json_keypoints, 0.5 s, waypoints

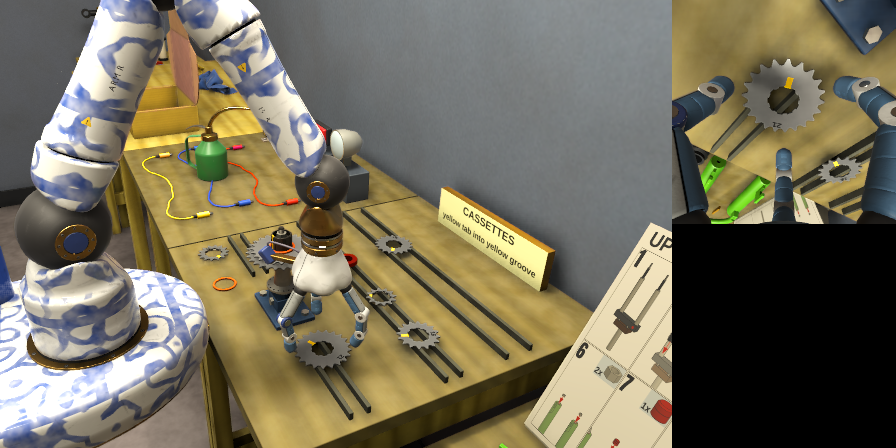R 382 -89 52, 0 1 -100, 98 20 0, 97, tips 0 -57 147, 49 28 146, -49 28 147. Base. Camera 75 -716 603, 41 78 -46, 89 -46 2
{"arm": {"points": [381.6, -89.7, 172.4, 324.3, -100.2, 52.3, 439.0, -77.4, 52.5], "thumb": [0.0, -56.8, 146.9], "index": [48.9, 28.0, 146.4], "middle": [-48.8, 28.0, 147.1]}, "base": [0.0, 0.0, 0.000]}

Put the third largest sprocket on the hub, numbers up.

{"arm": {"points": [384.9, -91.3, 137.6, 327.7, -103.1, 17.6, 442.7, -80.3, 17.7], "thumb": [0.0, -57.0, 146.9], "index": [49.5, 28.3, 147.2], "middle": [-49.1, 28.2, 147.0]}, "base": [-0.1, 0.1, 0.000]}
